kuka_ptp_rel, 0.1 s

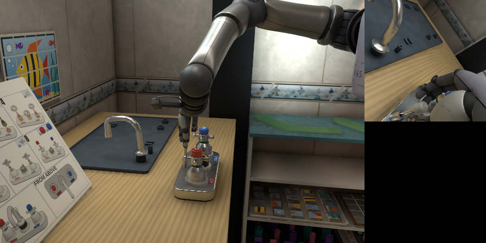R joints 104 11 50 79 95 93 -24, 519 -100 98, 2 -4 -100, -9 -100 3, 22, tips 12 22 105, 20 57 105, 5 56 105, -8 34 55. Torso joints 825. Base. Camera 626 705 396, -12 -95 -29, -99 12 1

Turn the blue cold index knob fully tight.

PTP_REL {A1 1.37, A2 0.61, A3 0.37, A4 1.16, A5 0.52, A6 0.76, A7 -0.09}
GRIP(24.3)
